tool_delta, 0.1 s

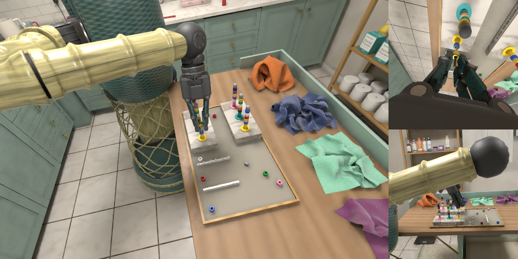R -28 433 409, 4 94 -35, 100 0 9, 14. Camera 1383, -8 75 66, 99 11 0

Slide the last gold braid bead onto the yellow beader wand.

R507500519500500500487
